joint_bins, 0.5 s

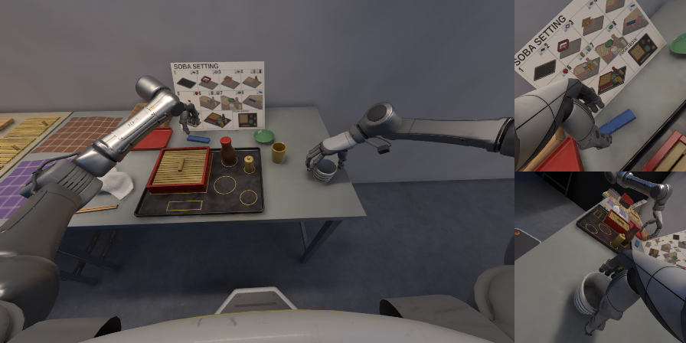R joints 66 76 -89 92 -45 47 99, 563 -285 878, 0 0 -100, 10 100 0, 102, tips 9 -8 134, 25 110 135, 7 111 135, -11 111 132. L joints 53 42 -40 83 48 -69 26, 798 249 912, -1 0 -100, -97 26 1, 53, tips 13 -16 134, 25 -86 135, 6 -86 135, -11 -86 131. Torso joints 693. Base. Head -3 50. Camera 133 -5 1387, 64 -3 -77, -5 -100 0

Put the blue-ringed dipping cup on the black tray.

129 128 128 128 128 128 129 226 128 132 128 128 124 128 128 123 128 128 125 128 128 128 128 128 128 128 128 130 128 128 128 128 128 128 128 128 128 128 128 128 128 128 128 128 128 128
